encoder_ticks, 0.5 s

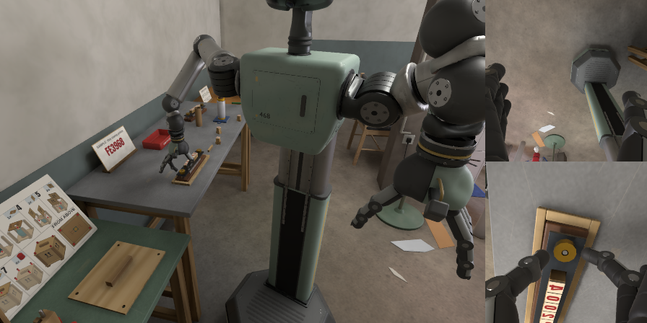R joints 73 134 -124 124 -44 -14 124, 47 -538 74, -1 -1 -100, 61 -79 0, 35, tips 0 -28 145, 23 91 138, 0 25 146, -23 92 137. L joints 161 55 -144 119 -84 35 -132, 418 360 431, 1 0 -100, 0 -100 0, 126, tips 0 76 145, 23 -74 147, 0 -74 147, -23 -74 147. Torso joints 864. Base. Camera 829 316 757, -73 -47 -50, -54 84 0
2879,3569,635,3461,1546,1886,3455,35,0,-28,145,23,91,138,0,25,146,-23,92,137,3883,2672,414,3403,1098,2443,547,126,0,76,145,23,-74,147,0,-74,147,-23,-74,147,864,0,0,2048

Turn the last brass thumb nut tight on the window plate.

2751,3664,819,3585,1487,1959,3520,72,0,-48,145,23,103,130,0,45,146,-23,102,129,3884,2672,415,3403,1097,2444,546,126,0,76,145,23,-74,147,0,-74,147,-23,-74,147,864,0,0,2048
